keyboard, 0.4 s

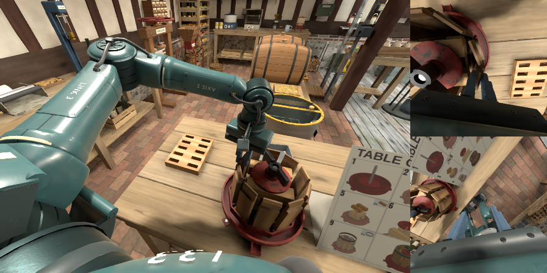R 347 162 31, 1 100 -1, 56 -1 -83, 52. L 112 363 321, 0 100 0, -81 0 59, 13. Base. Head 29 40. Camera 531, 0 64 76, 100 0 0

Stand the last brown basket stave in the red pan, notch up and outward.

L> r13 z5
